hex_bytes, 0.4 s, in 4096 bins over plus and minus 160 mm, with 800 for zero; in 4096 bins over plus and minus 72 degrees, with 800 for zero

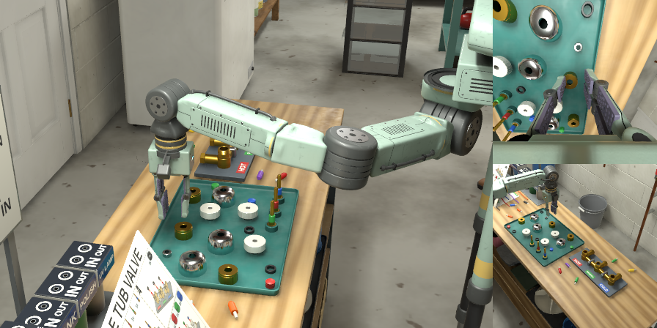R -143 776 1250, 0 100 1, -99 0 12, 32. Camera 869, 1 47 88, 100 -1 0

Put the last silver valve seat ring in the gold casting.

A0C847926800800800BAE
